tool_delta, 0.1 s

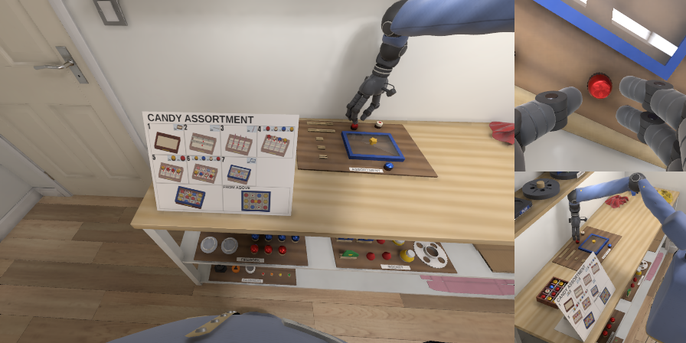R 438 487 750, -8 100 -3, -92 -8 -37, 33, tips 0 -29 177, 15 27 178, -15 27 178. Base. Camera 555, 0 75 67, 100 0 0

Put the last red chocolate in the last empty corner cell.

R500499514500500500501t500500500i500500500m500500500 B500500500
